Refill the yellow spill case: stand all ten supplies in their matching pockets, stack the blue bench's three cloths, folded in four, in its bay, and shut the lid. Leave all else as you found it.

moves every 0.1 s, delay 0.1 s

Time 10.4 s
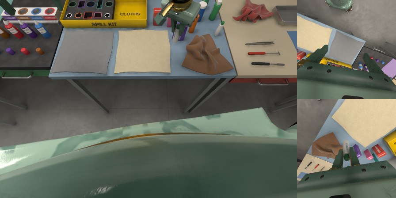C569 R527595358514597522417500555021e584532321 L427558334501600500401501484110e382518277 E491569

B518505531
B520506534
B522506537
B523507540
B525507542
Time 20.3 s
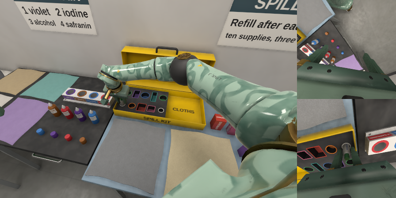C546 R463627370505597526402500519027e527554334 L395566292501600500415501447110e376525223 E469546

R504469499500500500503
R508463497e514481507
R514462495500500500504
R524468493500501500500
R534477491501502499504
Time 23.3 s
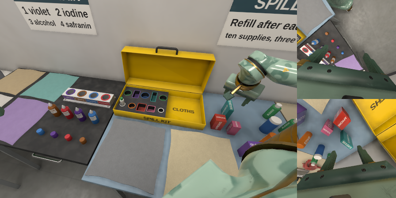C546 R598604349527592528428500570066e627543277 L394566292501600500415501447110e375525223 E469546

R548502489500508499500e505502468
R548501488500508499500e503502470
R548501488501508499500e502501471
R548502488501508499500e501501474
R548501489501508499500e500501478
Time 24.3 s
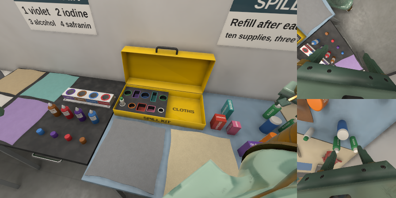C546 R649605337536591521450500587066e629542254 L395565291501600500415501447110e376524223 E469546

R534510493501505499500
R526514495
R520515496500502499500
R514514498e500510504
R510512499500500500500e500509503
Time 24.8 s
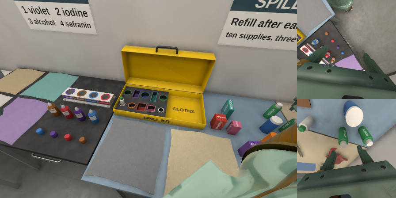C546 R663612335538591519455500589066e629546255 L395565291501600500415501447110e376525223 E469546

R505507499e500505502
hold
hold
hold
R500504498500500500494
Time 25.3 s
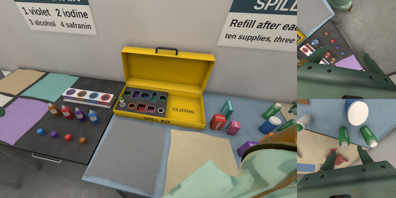C546 R664615335537591519454500589066e628548255 L394566292501600500415501447110e375525223 E469546

R500510496
R500515497500500500494
R500517498500500500493
R500517500
R500516500
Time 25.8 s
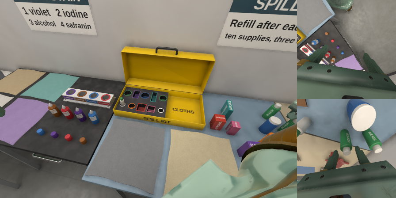C546 R664623334538591519454500589053e628551256 L394566292501600500415501447110e375525223 E469546

R500514500
R500511500
R500507499
hold
hold
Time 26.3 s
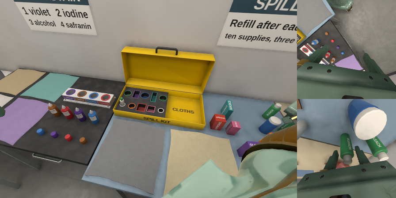C546 R664628334537591519454500589053e628553257 L394566292501600500415501447110e375525223 E469546

hold
R500499500500500500494
hold
R500500500500500500494
hold
R500499500501500500494
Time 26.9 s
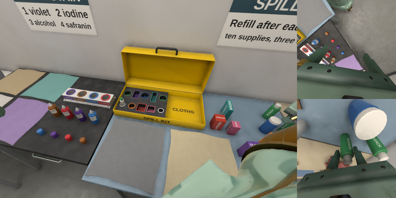C546 R664628334537591519454500589042e628553257 L394566292501600500415501447110e375525223 E469546

hold
R500499499500500500494
hold
hold
hold
R500494500
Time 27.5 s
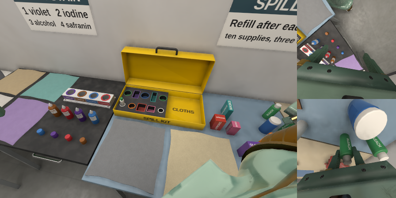C546 R664628334537591519454500589036e628552257 L394566292501600500415501447110e375525223 E469546

R500487500
R500478500
R500471499e501489495
R499463500e501485494
R497458500e501481494
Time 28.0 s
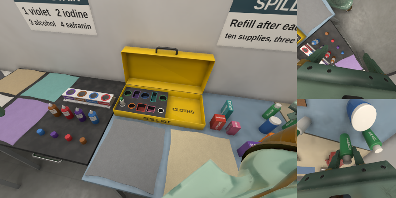C546 R664617333537591519454500589036e628546255 L394566292501600500415501447110e375525223 E469546

R492457502e501479497
R487460504500499500500e500481497
R476472506500497500500e500486500
R466484509500495500500e500491501
R459493511500494500500e501495505
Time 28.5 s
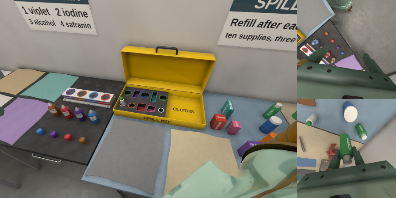C546 R656598336537591520452500588036e629537253 L394565291501600500415500447110e376525223 E469546

R455498511500493500500e501497508
R453500511500492500500e501498509
R452500511500492500500e500499514
R452499512500492501500e500499518
R452500512500492501500e500499521
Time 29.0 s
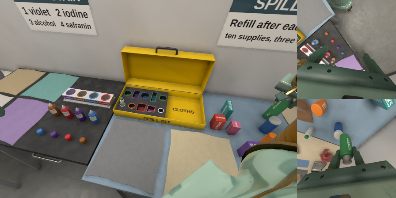C546 R631597342535590525441500581036e629536259 L395565292501600500415501447110e375525223 E469546

R453500511500492500500e500499523
R454500511500493500500e499500526
R453499511500493500500e498501529
R452499511499492500500e497502531
R453499511500492501500
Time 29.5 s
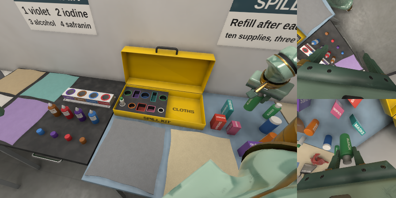C546 R606597348531590530430500572036e628536273 L394566292501600500415500447110e376525223 E469546

R453500511500492501500
R453500512500492500500
R453500512500492500500
R453500512500493500500
R454501512500493500500
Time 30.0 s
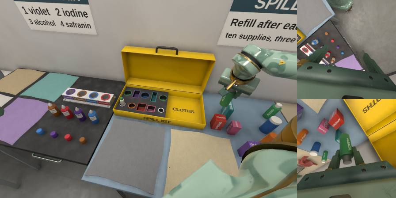C546 R581597354526591533421500561036e622537293 L395565291501600500415500447110e376525223 E469546

R454502514500492500500
R454503515500492500500
R454503515500492501500
R454504515500492501500
R454504515501492500500e469505534
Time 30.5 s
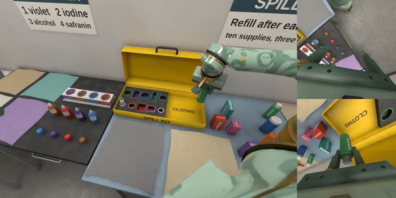C546 R556599361521591536413500550036e609541314 L395565291501600500415500447110e376525223 E469546

R455504516501492500500e468503531
R455503516501492500500
R454505515500492501500
R454504515500492501500
R454504515500492500500
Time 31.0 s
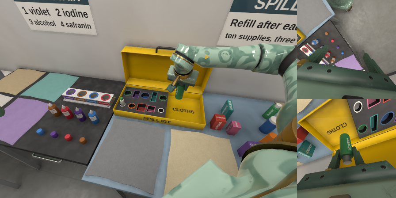C546 R532602370516591539407500537036e590544329 L394566292501600500415500447110e376525223 E469546

R454504515500492500500
R454504515501492501500
R455504516501493501500
R455504516500494500500e460500512
R455504516500496500500e455497511
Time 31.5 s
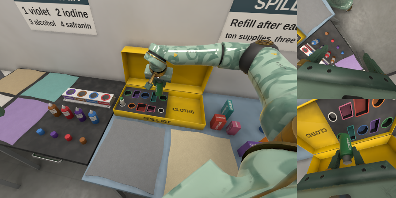C546 R507605378511591541403500524036e568546337 L394566292501600500415500447110e375525223 E469546

R455503517
R456504517501498501500e454499505
R456504517e452498502
R457503517501498501500
R459503516
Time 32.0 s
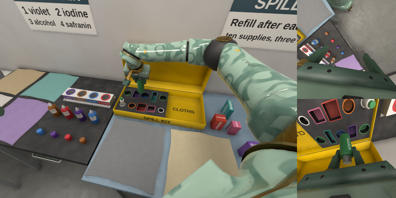C546 R484608387509591541402501521036e543545339 L395565292501600500415500447110e376525223 E469546

R465506514
R473510511500499500500
R482513508
R489515506
R495515503
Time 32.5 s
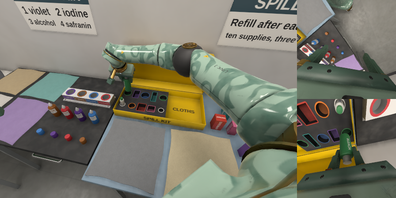C546 R468612393509591541402501519036e525550334 L395565292501600500415501447110e376525223 E469546

R498512502
R500506501
hold
R501499500
hold
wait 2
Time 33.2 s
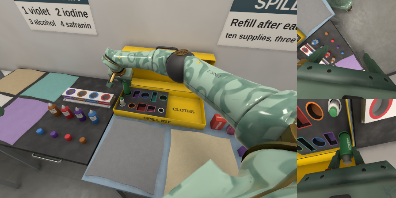C546 R467617393509591541402501519036e523552333 L395565292501600500415501447110e376525223 E469546

R501500500
R502501500
R502502500
R501502500
R500503500
R500504499
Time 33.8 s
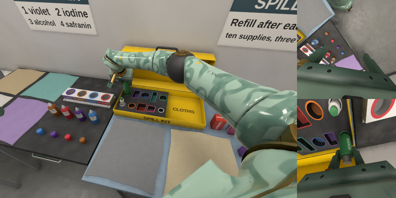C546 R468618394509591541402501519036e523553333 L395565291501600500415501447110e376525223 E469546

R500505499
R501506499
R500507500
R500508500
R500508499
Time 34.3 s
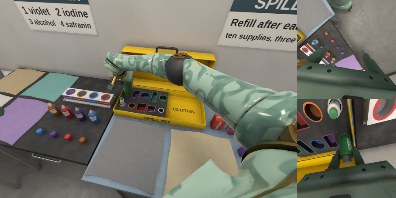C546 R468622394509591541402501519036e522555332 L395565291501600500415501447110e376525223 E469546

R501507499
R501506500
R500506500
hold
hold
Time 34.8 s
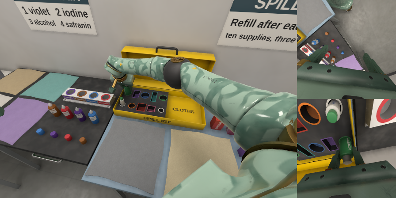C546 R468626394509591541402501519036e521557331 L395565291501600500415501447110e376525223 E469546

hold
hold
R501499500500500501512
hold
hold
R500500499
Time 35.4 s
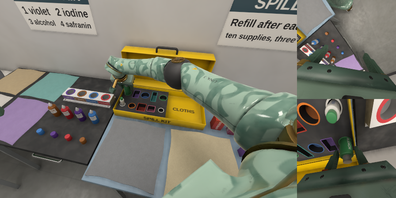C546 R468626394508591541402500519048e521557332 L395565292501600500415501447110e376525223 E469546

hold
hold
hold
R500493497
R500485495
R501477493
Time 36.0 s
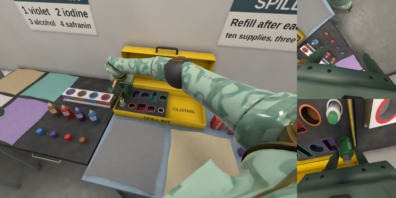C546 R468623393508591541402500519048e523555333 L395565291501600500415501447110e376525223 E469546

R502473490
R506468485500500499500
R511466480500500499503
R519469476499501500500e534481509
R526476474498502500500e538486507
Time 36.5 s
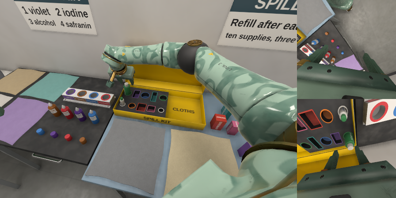C546 R472607384508591541402500519051e535545338 L395566292501600500415501447110e376525223 E469546

R533485475498503500500
R538493476497504500500
R542497476496505500500
R543498476495505501503
R543499475495505501500
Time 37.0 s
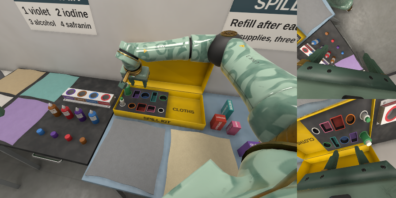C546 R491603372509593537403499525054e557541339 L394566292501600500415501447110e376525223 E469546

R543500475496505500500
R544500476496506500500
R544500477496506500500
R544500479496508501500
R545501481496510501503
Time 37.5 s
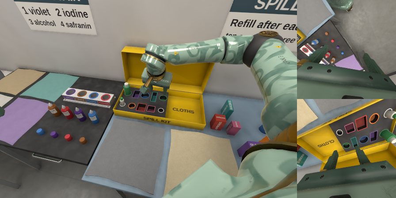C546 R514603360510595530407499535054e579541334 L394566292501600500415501447110e376525223 E469546

R546502483497513501500
R547502484497515501500
R547502485497515501500
R547503486498515501500
R547503486498515501500
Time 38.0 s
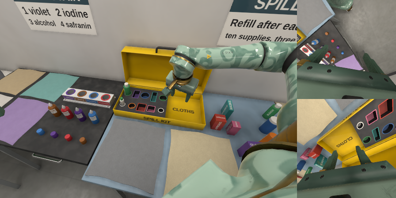C546 R538604352514596522418499558057e600541322 L394566292501600500415501447110e375525223 E469546

R546502485497515501503
R546502485497515501500
R545502485498515501500
R543502484498516501500
R541501482498516501500
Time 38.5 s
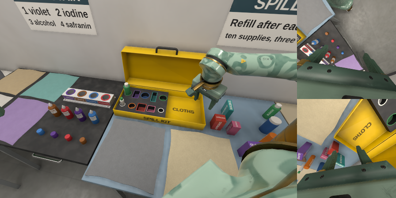C546 R562605345517598514437499578060e617540304 L394566292501600500415501447110e375525223 E469546

R536501480499516500500
R531501476499516500500
R527501474499517500500e514499467
R526501473500517500500e512502465
R525501473500517500500
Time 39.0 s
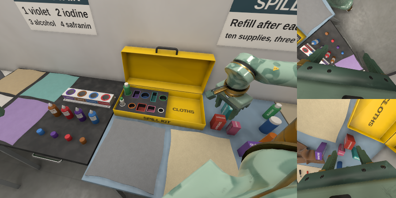C546 R579606332519598508463500593060e625539285 L394566292501600500415501447110e376525223 E469546

R525501472500517500500
R526501472499517499500
R526501473499517499500e505498463
R525501473500516500500e502501461
R523502474500516500500e501500462
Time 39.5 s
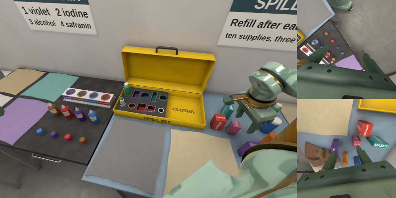C546 R593606318520598502493500600060e629538264 L394565291501600500415501447110e376525223 E469546

R520505476500513500500e499499467
R517509480499510500500e498501475
R513512485500506500500e498501480
R509514487500504499500e499497487
R506514490e499494496
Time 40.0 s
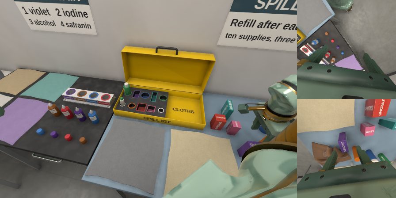C546 R601612308521598498510500599060e628538251 L394565292501600500415501447110e375525223 E469546

R504512493e500495498
R502507496e500497499
hold
hold
hold
R502506500500500501494e500496502
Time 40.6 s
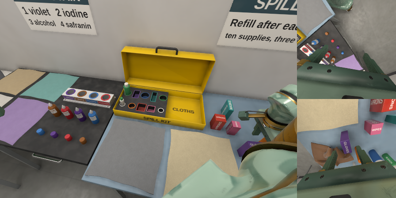C546 R602615306521598498510500599060e628536251 L394566292501600500415501447110e375525223 E469546

R505512499e500493505
R504517499500501500494e501493511
R501518499e501495514
R500517500
R500514500
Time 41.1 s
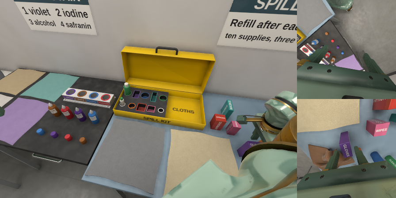C546 R604624306521598498511500599048e629534256 L394565292501600500415501447110e376525223 E469546

R500508500
hold
hold
hold
R500500500500500500494
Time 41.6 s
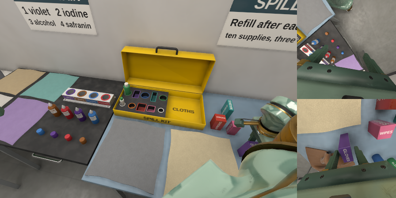C546 R604626306521598498511500599048e629535257 L394565292501600500415501447110e376525223 E469546

hold
hold
R500499499500500500494
hold
R500499500500500500494
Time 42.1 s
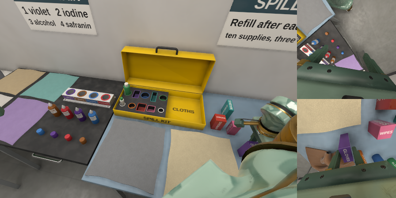C546 R604626306521598498511500599036e629535257 L394565292501600500415501447110e376525223 E469546

R500500500
R500500500500500500494
hold
R500500499500500500494
hold
hold
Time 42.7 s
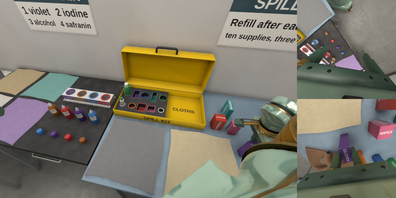C546 R604626306521598498511500599029e629535257 L394565292501600500415501447110e376525223 E469546

hold
hold
R500501500
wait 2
R501495500
R500487500
R500478500
R500471500500499500500e497490490
R499465504500497500500e497488491
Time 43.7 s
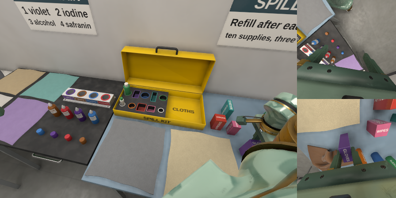C546 R604619306520598498511500599029e628531254 L394565292501600500415501447110e375525223 E469546

R497462510500495500500e498487496
R493464518500491500500e499489508
R489471524500488500500e500493519
R485482529500485500500e501498529
R482491531500483500500e501502535
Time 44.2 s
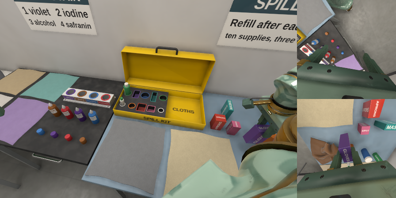C546 R600602315521598501496500600029e628526259 L394566292501600500415501447110e376525223 E469546

R481496531500482500500e500504536
R480498531500482500500e498505536
R479499531501483500500e496506536
R478499530501483500500e495507534
R477499529500483500500e494508534
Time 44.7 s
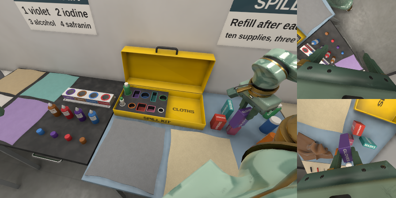C546 R589600331520598507465500594029e627529278 L394565292501600500415500447110e376525223 E469546

R474499528500483500500
R467500526501484501500
R461502523501485501500
R458503521500486500500
R456503521500486500500
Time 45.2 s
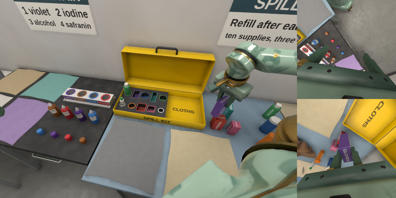C546 R572601345516598512439500579029e619535298 L394566292501600500415500447110e375525223 E469546

R455503521501486500500
R455503521501486500500
R456503521501486500500
R456503521500486501500
R456503521500486501500
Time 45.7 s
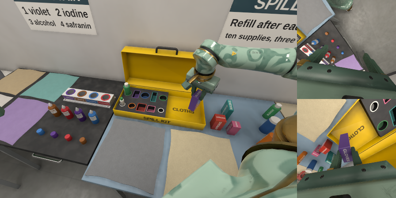C546 R548603356513598516421501562029e605545318 L394566292501600500415500447110e376525223 E469546

R456503521501485501500e465509528
R455503520501485500500
R455502520501486500500
R456503521501487501500
R457503522501488501500
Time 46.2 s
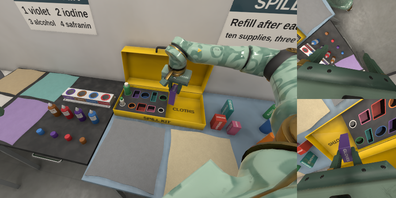C546 R524605367509598519408501539029e585549331 L395565292501600500415500447110e376525223 E469546

R457503522500490501500
R457503523501492500500
R457502523501494500500
R458502524501496500500
R459502524501496501500
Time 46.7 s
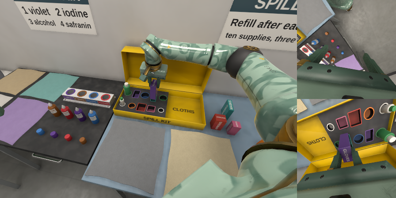C546 R501607378506598519403501525029e561551338 L395565292501600500415500447110e376525223 E469546

R461503523501496501500
R466506519501497501500
R473508516501498501500
R482511512
R489513509501499500500
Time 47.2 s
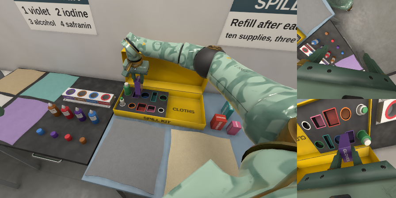C546 R483610388504598520402500519029e540552338 L395565292501600500415501447110e376525223 E469546

R495514506
R498512503
R500507501
hold
hold
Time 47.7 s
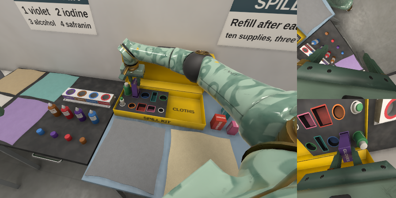C546 R481616390504598520402500519029e537554337 L395565292501600500415501447110e376525223 E469546

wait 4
R500498499
hold
hold
hold
R501500500
R502501500
